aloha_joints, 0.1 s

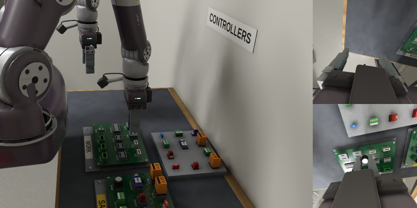R joints -40 30 24 104 -2 21 46, 337 40 68, 0 -1 -100, -8 -100 1, 21. L joints 42 2 28 128 -1 22 -41, 245 357 146, -1 0 -100, 0 -100 0, 94. Torso joints 709. Base. Camera 126 -764 540, 29 85 -43, 95 -29 7
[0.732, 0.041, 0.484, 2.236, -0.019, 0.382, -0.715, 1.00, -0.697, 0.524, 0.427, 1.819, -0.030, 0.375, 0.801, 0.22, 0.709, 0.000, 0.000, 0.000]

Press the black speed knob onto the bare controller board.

[0.733, 0.041, 0.484, 2.236, -0.016, 0.382, -0.718, 1.00, -0.840, 0.516, 0.435, 1.830, -0.002, 0.366, 0.917, 0.00, 0.709, 0.000, 0.000, 0.000]
